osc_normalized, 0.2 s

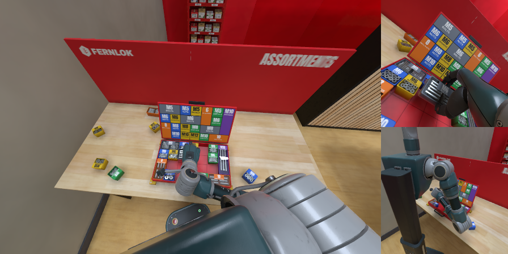R 364 -103 100, 28 -13 -95, 86 -40 31, 48, tips 15 14 124, 24 77 125, 6 77 125, -10 43 56, -22 42 51. Base. Head -20 55. Camera 119 -28 713, 54 -19 -82, -34 -94 0

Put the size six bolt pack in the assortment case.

[-0.009, -0.006, -0.086, -0.004, 0.017, 0.012, 0.31, 0.000, 0.000, 0.000, 0.000, 0.000, 0.000, 0.000, 0.000, 0.000, 0.000, 0.000, 0.000, 0.000, 0.000, 0.000, 0.000, 0.000, 0.000, 0.000, 0.000]
